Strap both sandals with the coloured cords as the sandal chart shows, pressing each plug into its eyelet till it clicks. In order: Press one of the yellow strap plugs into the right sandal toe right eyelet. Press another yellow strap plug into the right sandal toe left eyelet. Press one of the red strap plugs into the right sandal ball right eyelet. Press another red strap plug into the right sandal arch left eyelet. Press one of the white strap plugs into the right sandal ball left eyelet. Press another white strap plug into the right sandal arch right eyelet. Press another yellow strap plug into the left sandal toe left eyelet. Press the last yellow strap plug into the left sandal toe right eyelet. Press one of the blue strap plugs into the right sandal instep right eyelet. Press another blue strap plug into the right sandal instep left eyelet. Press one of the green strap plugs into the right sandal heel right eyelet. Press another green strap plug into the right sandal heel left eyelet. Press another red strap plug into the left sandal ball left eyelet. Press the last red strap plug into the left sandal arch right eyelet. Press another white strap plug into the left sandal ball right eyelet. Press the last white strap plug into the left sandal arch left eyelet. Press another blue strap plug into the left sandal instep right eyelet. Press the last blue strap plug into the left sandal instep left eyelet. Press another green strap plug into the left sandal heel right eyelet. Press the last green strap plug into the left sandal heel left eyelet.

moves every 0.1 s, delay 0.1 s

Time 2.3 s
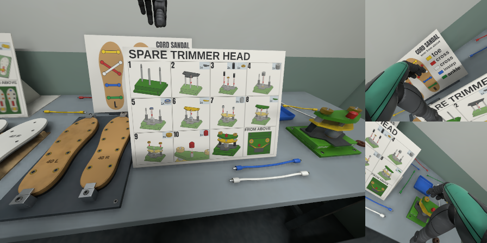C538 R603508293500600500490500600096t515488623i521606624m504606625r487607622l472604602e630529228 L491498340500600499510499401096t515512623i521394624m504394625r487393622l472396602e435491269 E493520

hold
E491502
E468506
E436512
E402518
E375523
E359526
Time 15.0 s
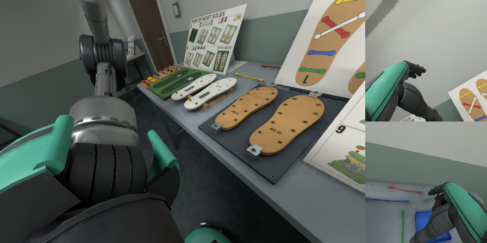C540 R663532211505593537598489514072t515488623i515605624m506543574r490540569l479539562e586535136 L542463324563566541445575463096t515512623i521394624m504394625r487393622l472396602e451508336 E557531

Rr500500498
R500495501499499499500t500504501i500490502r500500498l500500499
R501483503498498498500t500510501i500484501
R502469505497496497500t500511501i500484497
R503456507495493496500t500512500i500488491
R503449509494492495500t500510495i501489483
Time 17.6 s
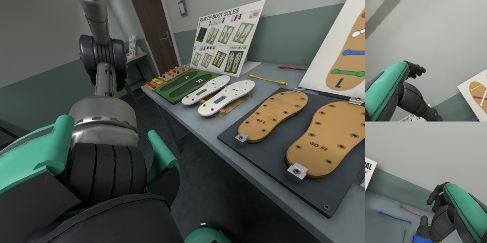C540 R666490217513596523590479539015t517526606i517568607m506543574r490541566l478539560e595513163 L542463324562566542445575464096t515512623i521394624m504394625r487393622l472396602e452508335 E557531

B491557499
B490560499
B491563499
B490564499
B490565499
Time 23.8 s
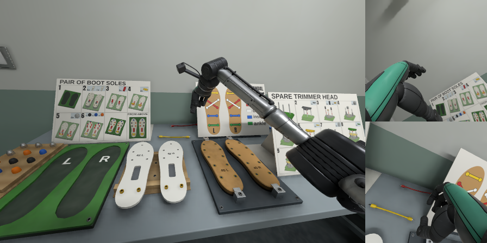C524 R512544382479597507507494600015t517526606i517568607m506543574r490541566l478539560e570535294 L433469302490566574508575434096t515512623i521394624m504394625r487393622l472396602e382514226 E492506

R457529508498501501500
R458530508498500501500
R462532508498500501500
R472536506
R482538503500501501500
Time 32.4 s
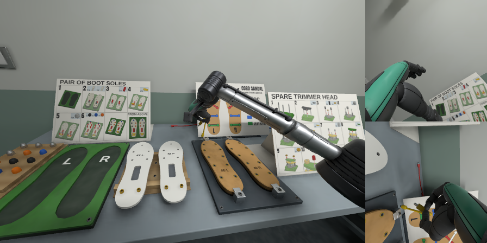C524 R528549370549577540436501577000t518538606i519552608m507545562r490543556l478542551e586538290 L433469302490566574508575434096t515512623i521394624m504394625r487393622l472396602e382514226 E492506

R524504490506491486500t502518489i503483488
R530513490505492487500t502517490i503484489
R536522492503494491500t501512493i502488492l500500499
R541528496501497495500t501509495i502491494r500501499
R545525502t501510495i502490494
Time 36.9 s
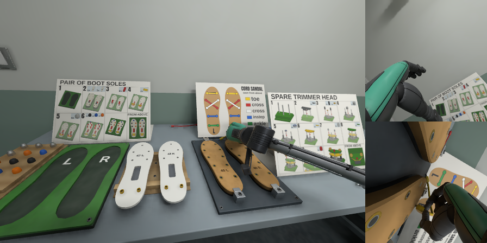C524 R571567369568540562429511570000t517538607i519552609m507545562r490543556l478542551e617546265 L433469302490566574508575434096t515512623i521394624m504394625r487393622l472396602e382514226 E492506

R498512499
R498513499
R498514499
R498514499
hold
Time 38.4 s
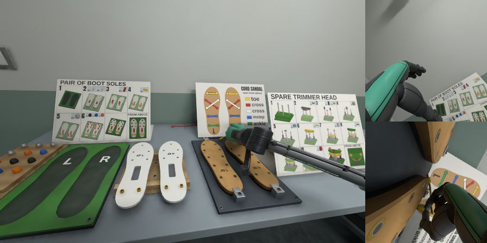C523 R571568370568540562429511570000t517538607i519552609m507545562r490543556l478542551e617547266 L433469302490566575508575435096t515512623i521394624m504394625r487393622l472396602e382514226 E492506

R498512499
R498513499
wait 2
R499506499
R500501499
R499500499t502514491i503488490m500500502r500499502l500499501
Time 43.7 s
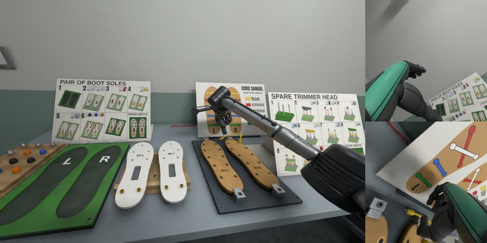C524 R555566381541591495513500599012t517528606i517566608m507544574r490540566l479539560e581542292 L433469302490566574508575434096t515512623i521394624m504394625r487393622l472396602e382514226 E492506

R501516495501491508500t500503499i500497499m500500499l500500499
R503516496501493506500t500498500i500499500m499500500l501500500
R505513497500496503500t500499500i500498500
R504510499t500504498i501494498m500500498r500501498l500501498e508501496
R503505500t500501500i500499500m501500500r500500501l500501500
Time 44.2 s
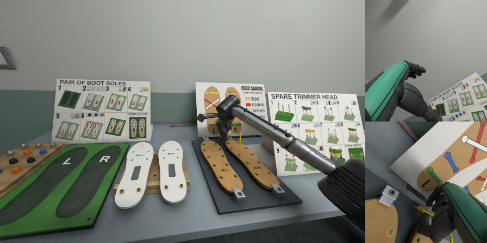C524 R556574379533595499502500600009t517530606i518563608m506543574r490540566l479539559e589548288 L433469302490566574508575434096t515512623i521394624m504394625r487393622l472396602e382514226 E492506

R503503500t501504499i501496499m500500499r500500499l500500499
R503502500t500499501i499503501m500500501r500500501l500500501
R502502499t500499501
Rt500501501i500498501m500500501l500500501
Rt499503501
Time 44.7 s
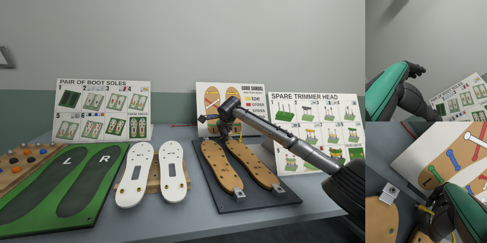C524 R557575379532595499502500600005t518533605i518562608m506543574r490540566l479539559e591547288 L433469302490566574508575434096t515512623i521394624m504394625r487393622l472396602e382514226 E492506

Rt500503501i501495500
Rt500504500i501495500
Rt500503500i501495500
Ri500495500
Rt500502498i500496497
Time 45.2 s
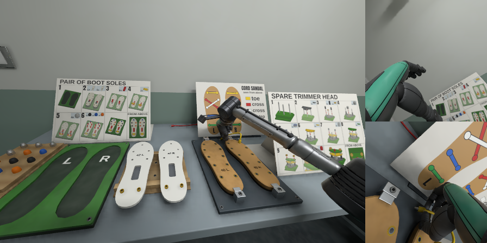C524 R557575379532595499502500600000t518535607i519556609m506543574r490540566l479539559e591547288 L433469302490566574508575434096t515512623i521394624m504394625r487393622l472396602e382514226 E492506

Rt501509494i502490493m500500497r500500498l500500498
Rt502516490i504485488r500500497
Rt502517490i504484489m500500497l501500497
Rt502518490i503482488m500500497r500500497
R501499501m500500497r500500497l501501498
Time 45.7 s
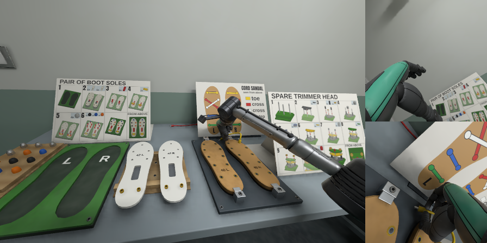C524 R557575379532595499502500600000t518536606i519556608m506543571r490540563l479539557e591547287 L433469302490566574508575434096t515512623i521394624m504394625r487393622l472396602e382513226 E492506

R501496500t502518489m500500497l500500498
R501492497t502519489i504482487m500500497r500500497l500500498
R501490494
R500493495m500500497r500501497l500501498
R499497498
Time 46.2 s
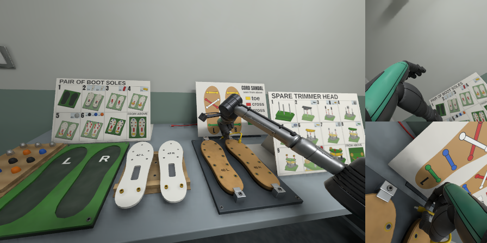C524 R557572378533595499502500600000t518536606i518556609m507543566r491540559l479540554e591546287 L433469302490566574508575434096t515512623i521394624m504394625r487393622l472396602e382513226 E492506

hold
Ri504481486m500501498r499501498l500501498
hold
R500497499
R500494499500500501500
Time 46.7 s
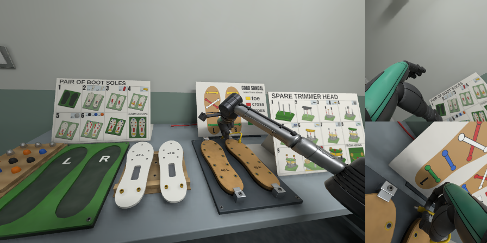C524 R557572377533595499502500600000t518536606i519556609m507544563r490542556l478541551e591546287 L433469302490566574508575434096t515512623i521394624m504394625r487393622l472396602e382513226 E492506

R499493499
R500494499500500502500
R499494498500499502500
R499495497500499503500
R498497496500499505500
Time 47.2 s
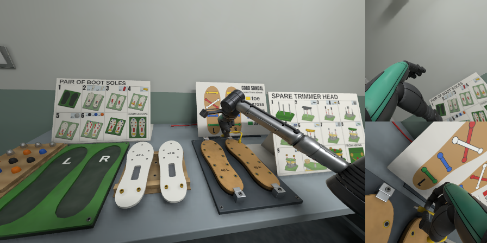C524 R557569377530595500501500600000t518536606i519556610m507544563r490542556l478541551e592545287 L433469302490566574508575434096t515512623i521394624m504394625r487393622l472396602e382513226 E492506

R498498495500498506500
R498498495499498506500
R498498495499498506500
R498497495500499506500
R499498494500499506500
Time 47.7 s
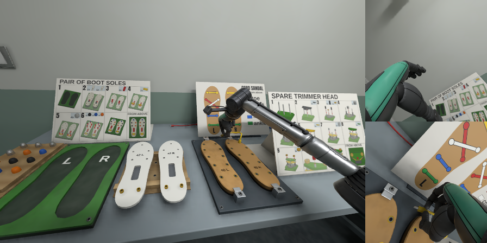C524 R555568374520598500498501600000t518536606i519556610m507544563r490542556l478541551e595546285 L433469302490566574508575434096t515512623i521394624m504394625r487393622l472396602e382513226 E492506

R499499494499498506500
R499500494499498506500
R498500495500498506500
R498500495500498506500
R499500494499499507500
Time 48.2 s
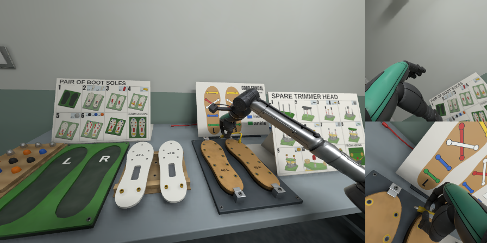C524 R554568372509600500494500600000t518536606i519556610m507544563r490542556l478541551e598548283 L433469302490566574508575434096t515512623i521394624m504394625r487393622l472396602e382513226 E492506

R500501494499499507500
R500500494500498507500
R500501494500498506500
R500500494499498506500
R499501494499498506500
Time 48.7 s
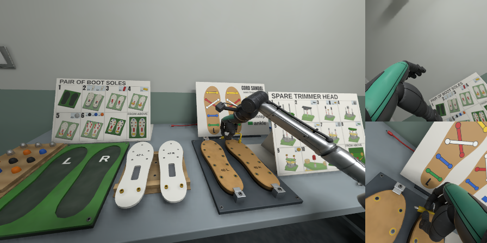C524 R553568369498600499492500600000t518536606i519556610m507544563r490542556l478541551e602550280 L433469302490566574508575434096t515512623i521394624m504394625r487393622l472396602e382513226 E492506

R500502495500499506500
R500503495500499505500
R500504495499499505500
R500504495499499505500
R501503496500499505500
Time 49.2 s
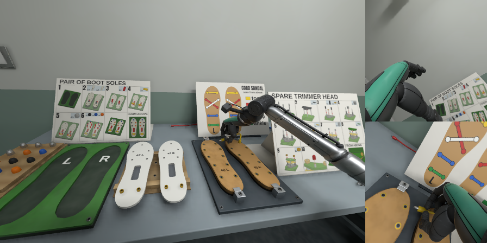C524 R553570366488599498489501599000t518536606i519556610m507544563r490542556l478541551e606552277 L433469302490566574508575434096t515512623i521394624m504394625r487393622l472396602e382513226 E492506

R501504496500499504500
R500505497
R500505498500499502500
R500505499
R500504499
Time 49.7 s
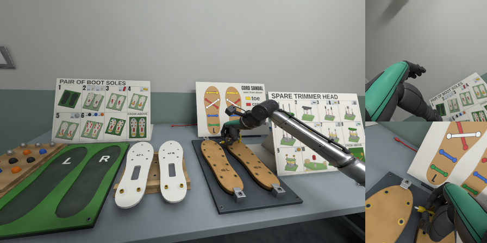C524 R553572365483599498487500599000t518536606i519556610m507544563r490542556l478541551e608553274 L433469302490566574508575434096t515512623i521394624m504394625r487393622l472396602e382513226 E492506

hold
hold
Rt502519488r500501500
Rt502517490i504483487m500500501r500501501l500500501
Rt501508495i502492493m500499505r500498502l501499503
Rt500498500i500503497m500500506r500499505l501497505
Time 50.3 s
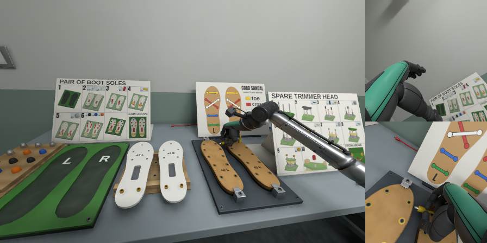C524 R553573365483598498487500599000t518536606i518556610m507544564r490542557l478541552e608554273 L433469302490566574508575434096t515512623i521394624m504394625r487393622l472396602e382513226 E492506

Rt500495501i500506498m500499506r500498508l500499504
Ri499507499m500500506l500499503
Rt500496501i499505501m500500505l500500502
Rt500499500i500501501r500500502
Rt500499499i499500500l500500502
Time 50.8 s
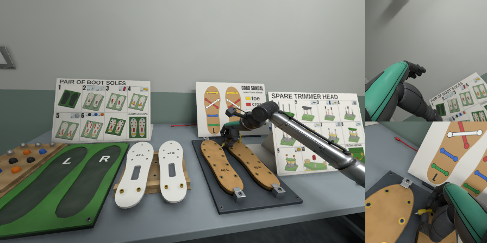C524 R553573365483598498487500599006t518532607i518563607m507543572r490540565l478539557e608554274 L433469302490566574508575434096t515512623i521394624m504394625r487393622l472396602e382513226 E492506

Rt499494501i499505500
Rl501500502
Rt500495500
hold
hold
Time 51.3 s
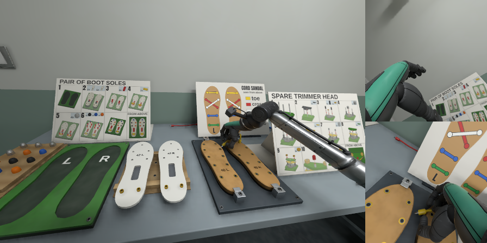C524 R553573365483598498487500599015t517526607i517568608m507544574r490540566l479539559e608554274 L433469302490566574508575434096t515512623i521394624m504394625r487393622l472396602e382513226 E492506

hold
R500497500
R501492500
R500482500
R500472499e498488504
R500468499
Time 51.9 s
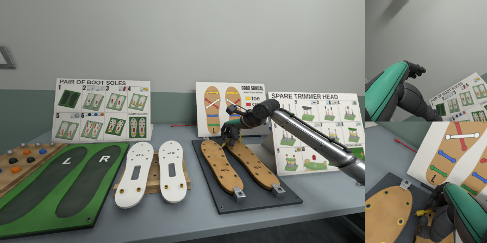C524 R553570365483598498487500599015t518526607i517568608m507544574r490540566l479539560e608553274 L433469302490566574508575434096t515512623i521394624m504394625r487393622l472396602e382513226 E492506

R500471499
R499480500
hold
hold
hold
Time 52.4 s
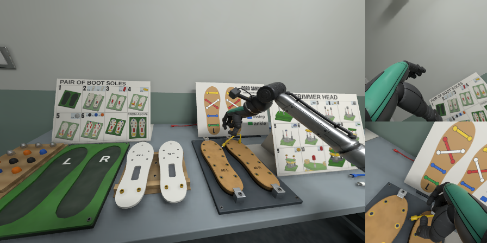C524 R553558365483598498487500599015t518526607i517568608m507544574r490540566l479539560e606548277 L433469302490566574508575434096t515512623i521394624m504394625r487393622l472396602e382514226 E492506

hold
R500500499501498497500
R499502499503496493500
R497503499504494489500
R497503499505493486500
R497504498505492485500
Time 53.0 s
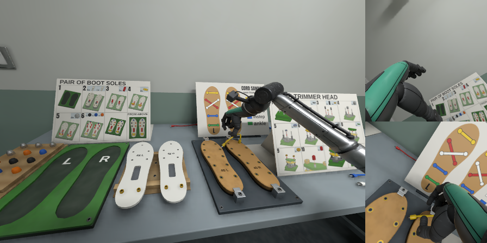C524 R552559364492600501482498598015t518526607i517568608m507544574r490540566l479539560e606548277 L433469302490566574508575434096t515512623i521394624m504394625r487393622l472396602e382514226 E492506

R497504498505492485500
R497505498505493485500
R497505498505493485500
R497505498505492485500
R497505498505492485500
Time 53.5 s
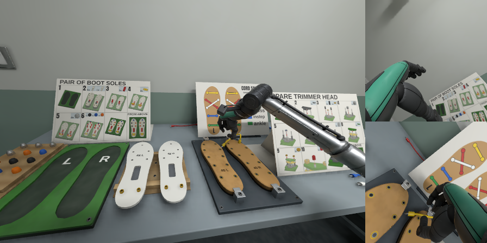C524 R552562364518598510469496595015t518526607i517568608m507544574r490540566l479539560e605548278 L433469302490566574508575434096t515512623i521394624m504394625r487393622l472396602e382514226 E492506

R497505498506492485500
R498505498505492486500
R498505498505493487500
R498505498504494488500
R498504499504495490500e501497500
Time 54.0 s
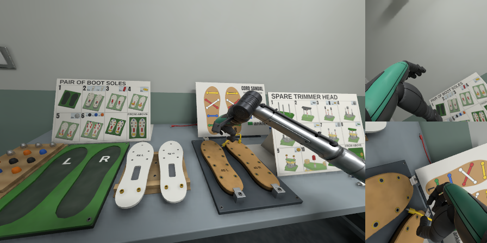C524 R552564364540589523455498589015t518526607i517568608m507544574r490540566l479539560e604548278 L433469302490566574508575434096t515512623i521394624m504394625r487393622l472396602e382514226 E492506

R499502499503496492500
R500501499
hold
hold
hold
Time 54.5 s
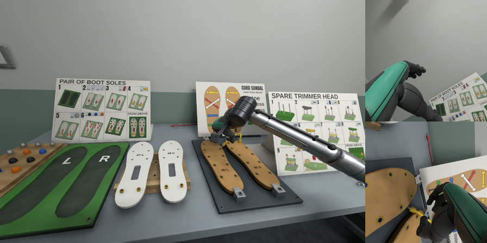C524 R551565363549583529450499586015t518526607i517568608m507544574r490540566l479539560e605547278 L433468302490566574508575434096t515512623i521394624m504394625r487393622l472396602e382513226 E492506

R501506501500502499500t500505500i501495500
R503512501501504497500
R504516501502505497500
R503515501502505497500t500502499i500497499
R503510501t500499500i500499500
R503505501t500498499i500499499
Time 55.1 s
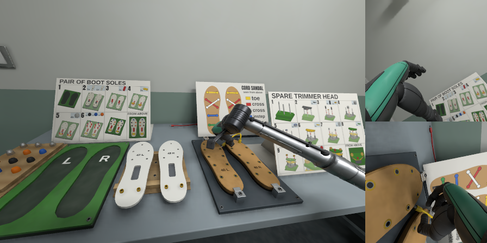C524 R553571364553580527455500589008t518530606i518563608m507544574r490540566l479539560e604549278 L433469302490566574508575434096t515512623i521394624m504394625r487393622l472396602e382513226 E492506

R504502501t500503498i501496498m500500498r500501498l500500498
R503502501t500501500i500501500m500500501r500501500l500499500
R502501501t500501501r500500501l500500501
Rl500500501
R500500500
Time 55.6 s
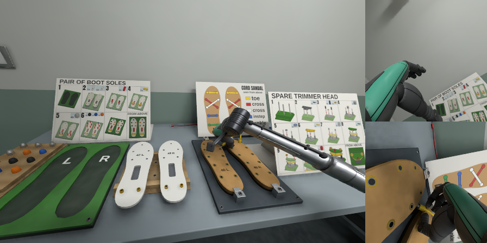C524 R554572365554580527456500590007t518531606i518562607m507544574r490541566l479539559e604549278 L433468302490566574508575434096t515512623i521394624m504394625r487393622l472396602e382513226 E492506

Rt500502500i500498500
Rt500505500i500495500
hold
Ri500495500
Ri500495500
hold
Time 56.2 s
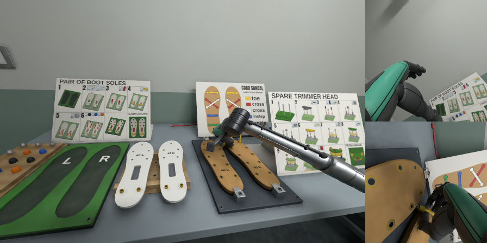C524 R554573365554580527456500590001t517535606i518558608m507544575r490540566l479539560e604550278 L433469302490566574508575434096t515512623i521394624m504394625r487393622l472396602e382513226 E492506

Rt500502500i500501500
Rt500502500
Rt500503500
Rt500503500
Rt500504500
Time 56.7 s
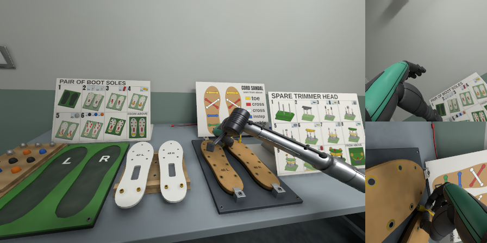C524 R554573365554580527456500590000t517538606i518558608m507544575r490540566l479539560e604550278 L433469302490566574508575434096t515512623i521394624m504394625r487393622l472396602e382513226 E492506

Rt500504500
Rt501501498i501497498m500500499r500500499
Rt502507495i502490495m500500497r500500497l500500498
Rt502512491i503485491l501500497
Rt502514491i502486492m500500497r500500497
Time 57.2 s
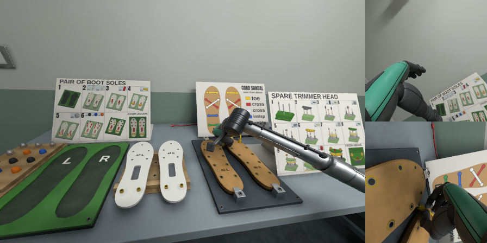C524 R554573365554580527456500590000t518542604i519554606m507544573r490540565l478539559e604550278 L433469302490566574508575434096t515512623i521394624m504394625r487393622l472396602e382513226 E492506

Rt502514491i502488493m500500497r500500497l501501497
R500497500t499498502i499501503m499500503r500500503l500500503
R500495500t500499501i499501502l500500503
Rt501506497i501494498m500500501r500500501l500500502
Rt503514491i503487491m500500497r500500497l500500497
